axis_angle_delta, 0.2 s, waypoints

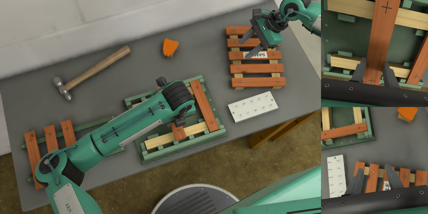R 551 -373 152, 7 49 -87, 99 -14 0, 48. L 449 -50 81, -1 0 -100, -13 -99 0, 35. Base. Camera 198 132 1060, 30 -16 -94, -45 -89 0

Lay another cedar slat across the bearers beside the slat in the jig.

right position: 0.0 0.0 0.0
left position: -0.9 -4.7 -0.3; rotation: -0.33 -0.05 0.94 1.4; gripper: 2.5
base: 0.0 0.0 0.0
